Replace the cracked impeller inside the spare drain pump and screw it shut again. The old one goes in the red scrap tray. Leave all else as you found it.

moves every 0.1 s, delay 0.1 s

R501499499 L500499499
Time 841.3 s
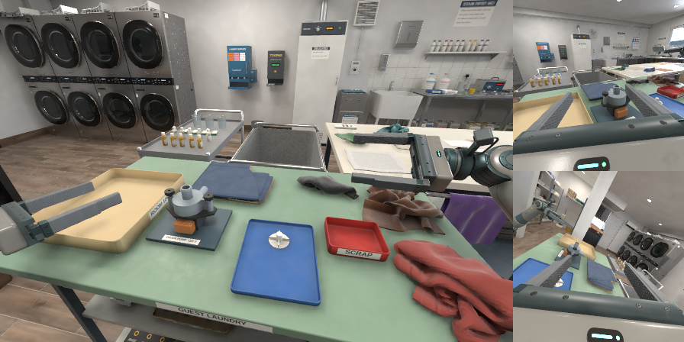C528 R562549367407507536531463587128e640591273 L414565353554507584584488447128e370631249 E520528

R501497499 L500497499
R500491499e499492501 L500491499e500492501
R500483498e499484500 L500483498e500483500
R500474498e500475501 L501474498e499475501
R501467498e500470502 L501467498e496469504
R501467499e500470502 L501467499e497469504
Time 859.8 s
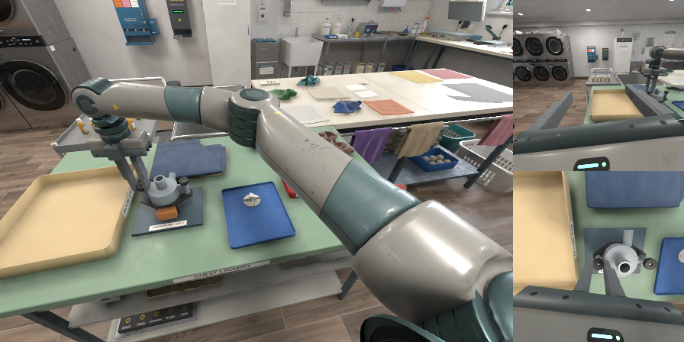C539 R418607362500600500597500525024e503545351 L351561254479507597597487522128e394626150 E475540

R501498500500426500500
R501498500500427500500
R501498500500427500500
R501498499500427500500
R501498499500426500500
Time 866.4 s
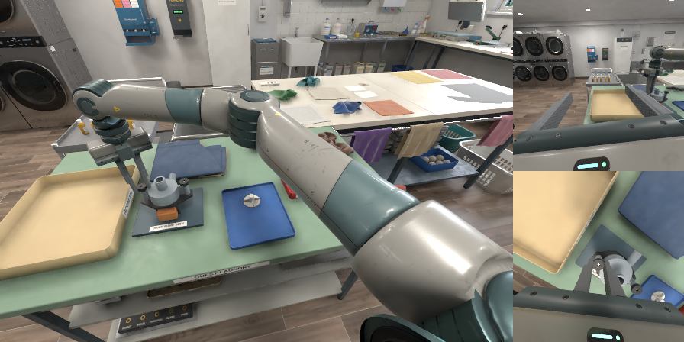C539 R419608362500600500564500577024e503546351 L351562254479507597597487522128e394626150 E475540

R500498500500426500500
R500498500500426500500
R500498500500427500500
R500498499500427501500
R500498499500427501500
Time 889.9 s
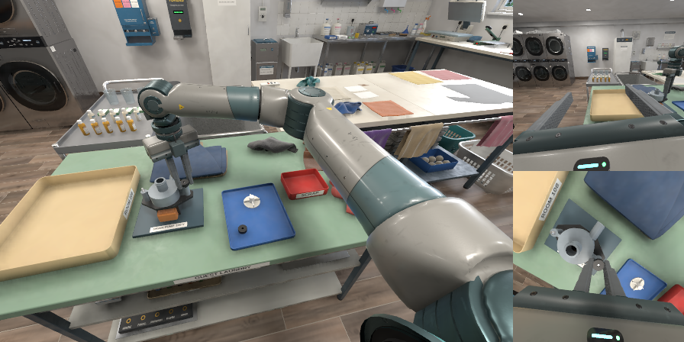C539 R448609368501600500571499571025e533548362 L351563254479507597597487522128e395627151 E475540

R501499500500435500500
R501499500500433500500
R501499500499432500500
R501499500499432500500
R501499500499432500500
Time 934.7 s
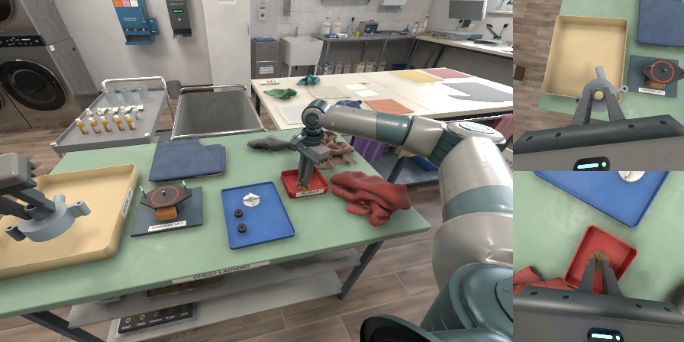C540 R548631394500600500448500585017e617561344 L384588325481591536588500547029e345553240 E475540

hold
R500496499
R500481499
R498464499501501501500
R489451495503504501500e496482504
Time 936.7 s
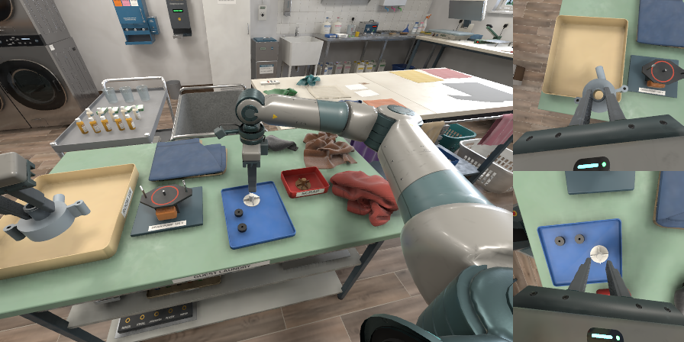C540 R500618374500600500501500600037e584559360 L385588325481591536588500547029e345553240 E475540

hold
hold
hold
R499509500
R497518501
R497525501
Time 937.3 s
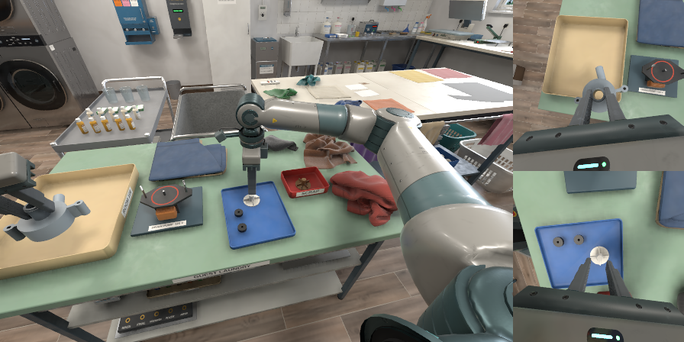C540 R500621374500600500501500600037e584561360 L385588325481591536588500547029e345553240 E475540

R498525501
R500521501e496507500
R501516500e497505500
R501510499
hold
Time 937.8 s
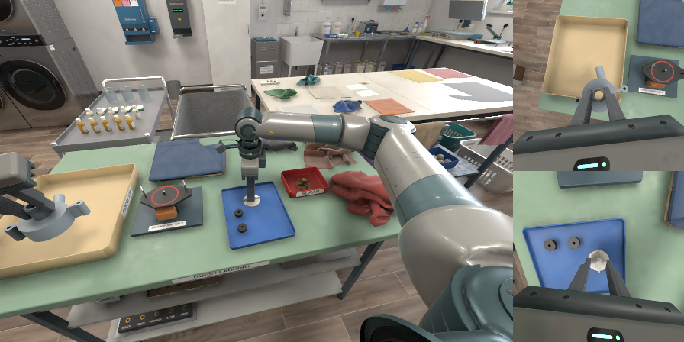C540 R499630375500600500501500600037e583564360 L385588325481591536588500547029e345553240 E475540

hold
R501499499500500500463
hold
hold
hold
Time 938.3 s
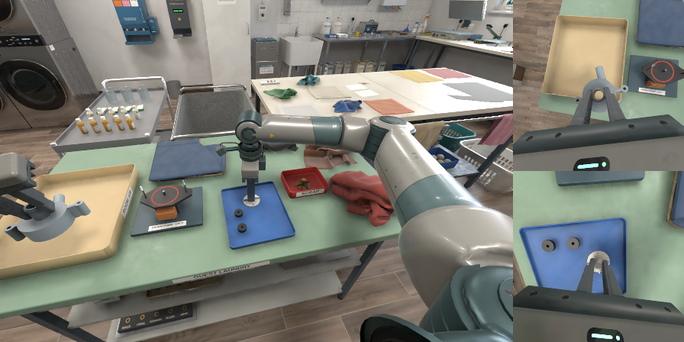C540 R499631375500600500501500600017e583564360 L385588325481591536588500547029e345553240 E475540

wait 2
R500482500
R498464499
R489447499502501502500
R477442496504501503500
R461446495508501506500
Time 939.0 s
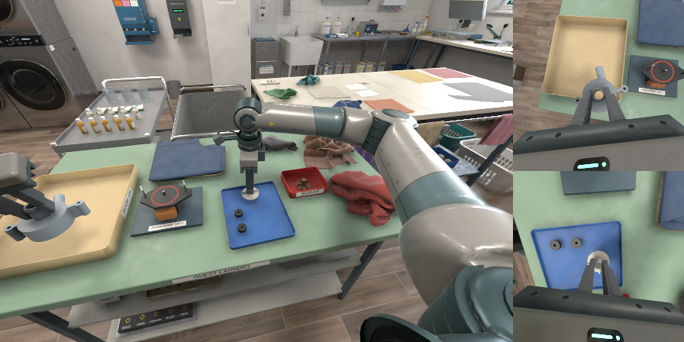C540 R496617375498600502502498600017e581558361 L385588325481591536588500547029e345553240 E475540

R448453493510500508500
R439460493511501509500
R435464492510501509500
R434468491508501507500
R434471490
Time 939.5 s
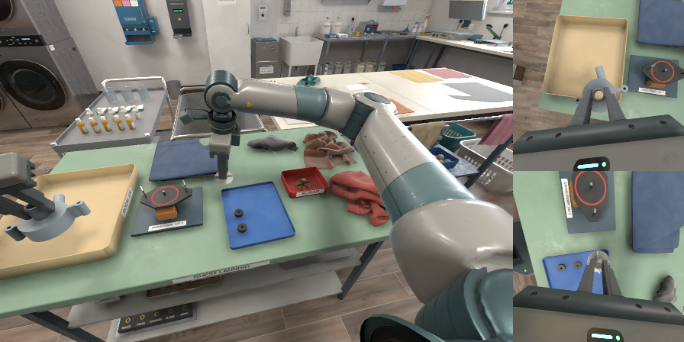C540 R473601372488598515504485599017e564551364 L385588325481591536588500547029e345553240 E475540

R433475488501501501500
R433479487496501497500
R433483485492501494500
R435488485489501492500
R442500485489501491500
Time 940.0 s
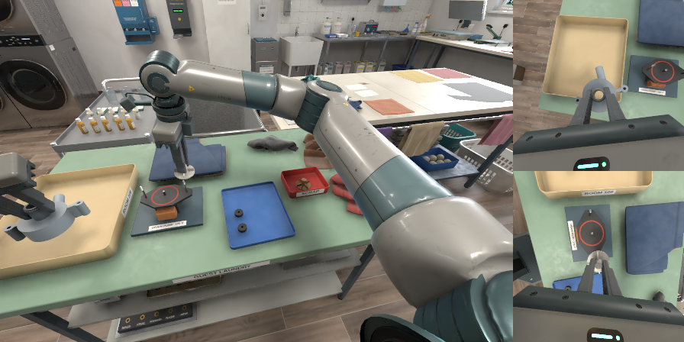C540 R445593368493599509504491600017e533544361 L385588325481591536588500547029e345553240 E475540

R453513487491501492500
R470526491494500495500
R486532495
R496530499
R501524500
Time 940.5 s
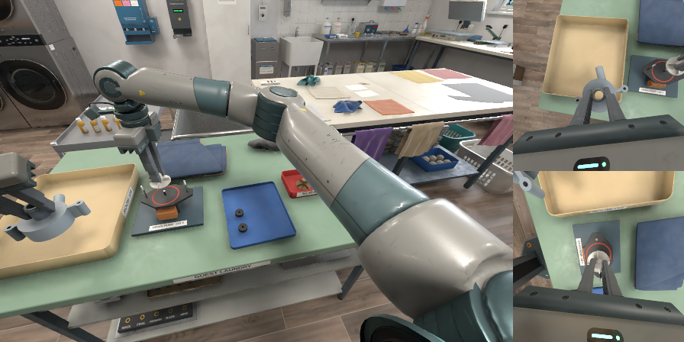C540 R432602364501600500504500600017e516548356 L385588325481591536588500547029e346553240 E475540

R501514499
hold
R501502499
R502500499
hold
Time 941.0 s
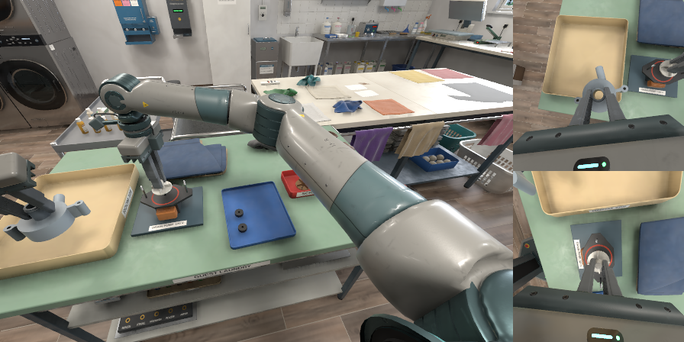C539 R432606364500600500504500600017e516550356 L385588325481591536588500547029e345553240 E475540

hold
hold
hold
R503499500
hold
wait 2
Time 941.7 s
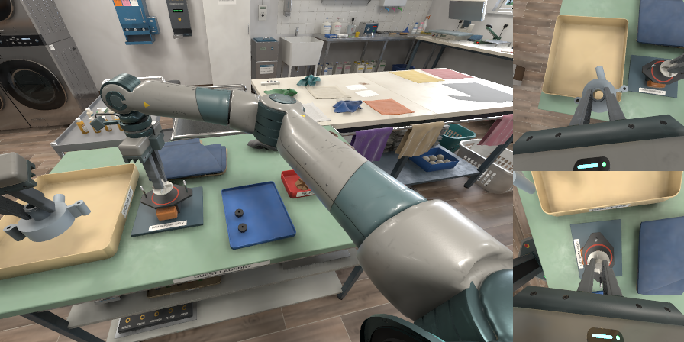C540 R432606365500600500504500600017e516550357 L385588325481591536588500547029e345553240 E475540

hold
R501503499
R501508498
R501512498
R501513499
R501512500
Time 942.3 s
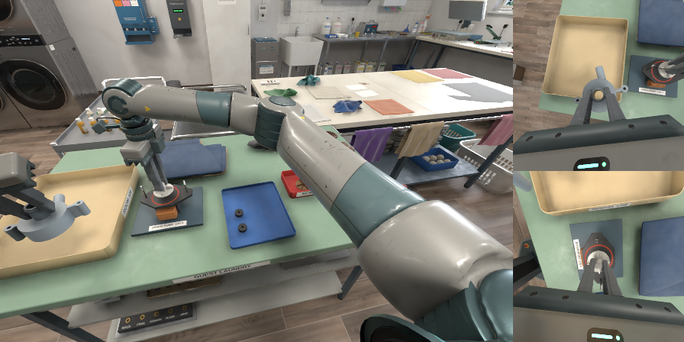C540 R432609364501600500504500600017e516552357 L385588325481591536588500547029e345553240 E475540

R501511500
R502509499
R502509499
hold
hold
R502511499
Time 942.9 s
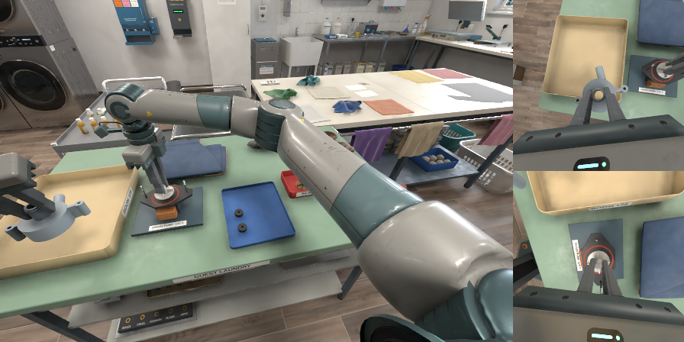C539 R432611365500600501504499600017e516553357 L385588325481591536588500547029e345553240 E475540

R502515499
R502518499
R502520499
R502519499
R502515499
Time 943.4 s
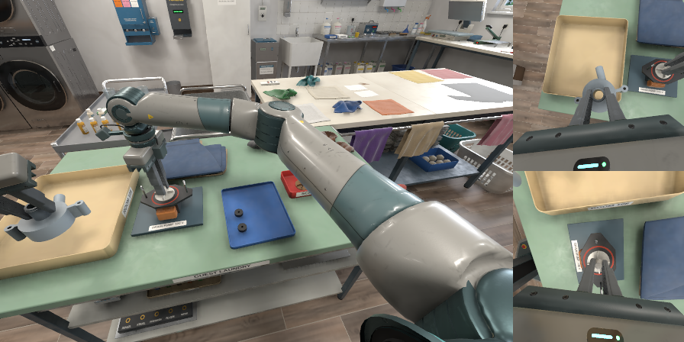C539 R432613365500600501504499600017e516555357 L385588325481591536588500547029e345553240 E475540

R502509499
R502505499
R502500499
R502497499
R502496499
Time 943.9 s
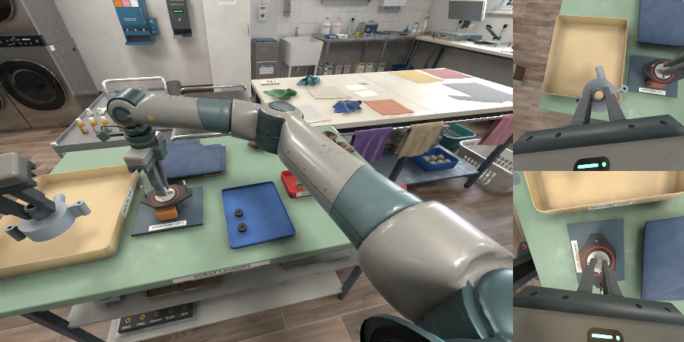C539 R432613365500600501504499600017e517554357 L385588325481591536588500547029e345553240 E475540

hold
hold
R502496499499500500524
hold
hold
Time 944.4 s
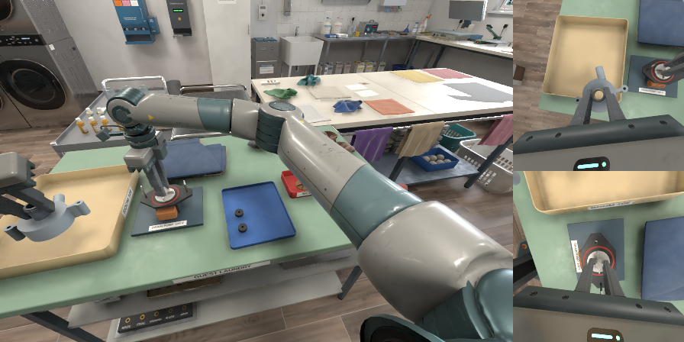C540 R432612364500600500504500600041e517554357 L385588325481591536588500547029e345553240 E475540

R502499499500500500500
hold
hold
R501497499
R501482499
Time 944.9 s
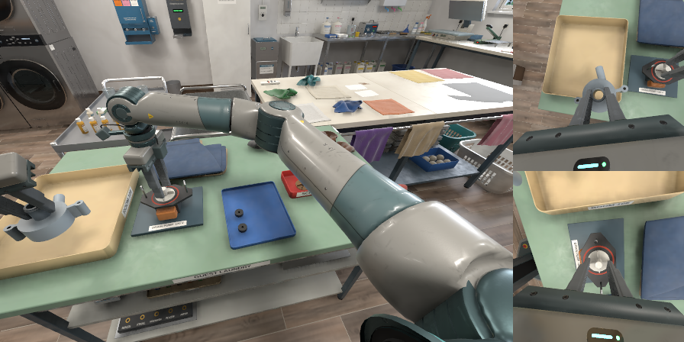C540 R432612364500600500504500600041e517554357 L385588325481591536588500547029e345553240 E475540

R503464499
R511450499502497502500
R521448499504494504500 L504498501500501500500
R537464498507489506500 L514496510500503500500
R549484497510485508500 L527494521500506500500
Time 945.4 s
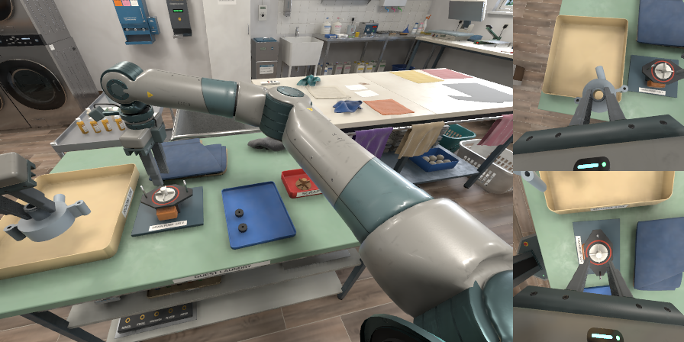C539 R438596364497600504499496600041e524545359 L386588326481591536589500546029e346553241 E475540

R559504497511482507500 L539493532500509500500
R564515496510480505500 L547492539501511500500e521495548
R566522494506479502500 L551492542501512500500e524493550
R567527492502479498500 L552491543502512500500
R567531491497480494500 L553492544502513500500
